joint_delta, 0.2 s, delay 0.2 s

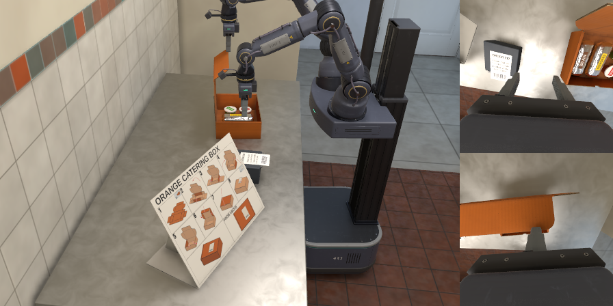R joints -18 43 8 57 -24 89 26, 562 -77 332, 0 0 -100, 1 -100 0, 0. L joints -4 29 -9 88 -18 63 5, 503 273 221, 0 0 -100, 1 -100 0, 69. Torso joints 556. Base. Camera 592 1837 1046, -2 -83 -55, -100 1 2

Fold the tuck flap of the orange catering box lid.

R510484497594500425519500 L499498500502500500500500 B500500500
